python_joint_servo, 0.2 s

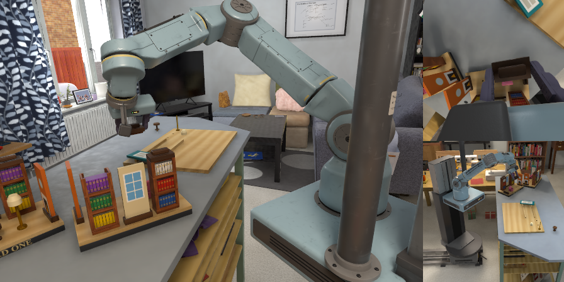R joints -12 51 75 100 -112 96 80, 439 418 201, 52 -1 -86, -3 -100 0, 56. Torso joints 563. Camera -281 599 393, 80 -50 -32, -54 -84 -4
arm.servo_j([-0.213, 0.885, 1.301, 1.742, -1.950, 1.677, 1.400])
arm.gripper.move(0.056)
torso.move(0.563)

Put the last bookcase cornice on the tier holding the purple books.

arm.servo_j([-0.347, 0.882, 1.272, 1.686, -1.944, 1.739, 1.430])
arm.gripper.move(0.052)
torso.move(0.562)
